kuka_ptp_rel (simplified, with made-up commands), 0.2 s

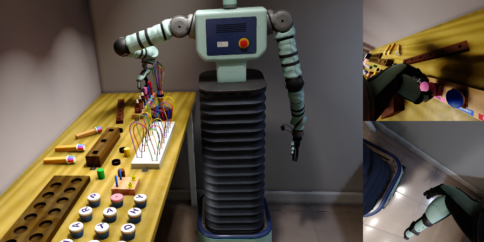R joints -10 13 -1 43 35 -50 17, 55 -335 555, -67 24 -70, 64 -27 -72, 81, tips 13 -10 103, 18 89 104, 3 90 105. L joints -9 76 -16 114 102 -121 -150, 229 483 921, 15 -13 -98, 77 -60 20, 20, tips 13 -23 104, 20 -55 105, 6 -56 105. Torso joints 372. Base. Camera -1933 83 1588, 92 9 -37, 7 -100 -6

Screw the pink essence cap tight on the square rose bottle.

L: PTP_REL {A1 0.14, A2 -0.05, A3 -0.14, A4 -0.11, A5 0.10, A6 -0.05, A7 0.18}
L: GRIP(4.9)
L: SET_thumb({thumb_x -0.4, thumb_y 2.2, thumb_z 1.0})
L: SET_middle({middle_x 0.1, middle_y -1.2, middle_z 1.1})
